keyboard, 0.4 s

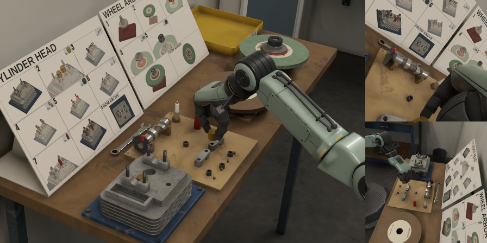R 119 826 1229, 13 98 12, -65 -1 76, 7, tips 20 39 148, 22 76 150, 8 53 76, -14 51 68. Camera 918, 3 55 84, 100 -5 0

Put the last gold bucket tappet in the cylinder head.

> a60 r40 s61 q7 x7
